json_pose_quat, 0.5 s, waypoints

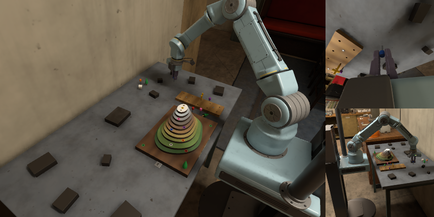R 585 -198 877, 2 0 -100, 87 -50 2, 11. Base. Camera 164 674 1445, 37 -67 -64, -85 -52 5
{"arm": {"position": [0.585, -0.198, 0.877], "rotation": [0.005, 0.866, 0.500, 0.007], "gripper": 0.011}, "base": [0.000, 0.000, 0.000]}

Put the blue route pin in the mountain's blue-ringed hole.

{"arm": {"position": [0.532, -0.095, 0.965], "rotation": [0.004, 0.846, 0.533, 0.002], "gripper": 0.000}}
